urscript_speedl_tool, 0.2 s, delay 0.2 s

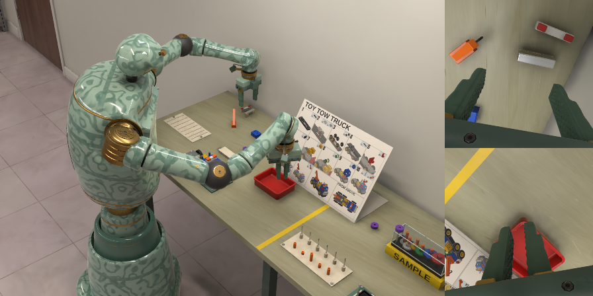R 205 1258 1586, 0 100 -1, -99 0 -16, 14. L 110 1316 2192, -1 100 0, 76 1 65, 72. Base. Camera 1410, 0 58 81, 100 0 0

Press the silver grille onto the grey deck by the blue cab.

speedl(in_tool([0.000, 0.000, 0.000, 0.00, 0.00, 0.00]), a=5) # right
rq_move(222) # right
speedl(in_tool([0.004, 0.011, 0.040, 0.00, 0.00, 0.00]), a=5) # left
rq_move(87) # left
set_base([0.000, 0.000, 0.00])
